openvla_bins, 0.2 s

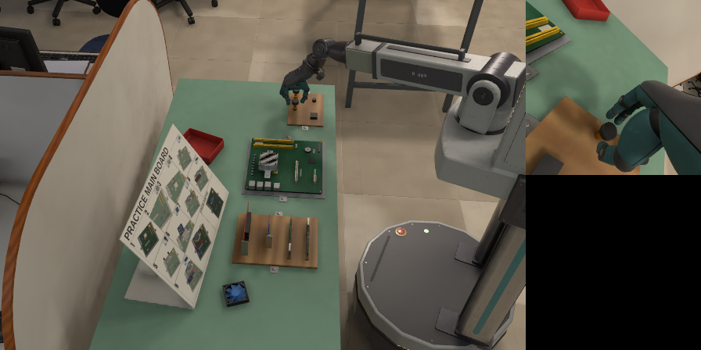R 118 -273 1931, 10 71 70, -99 1 13, 36, tips 15 22 122, 23 73 124, 6 73 123, -8 31 78, -18 32 71. Base. Camera 1228, 0 -71 -71

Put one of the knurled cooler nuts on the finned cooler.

128 129 129 128 128 128 98 128 128 128 128 128 128 128 128 128 128 128 128 128 128 128 128 128 128
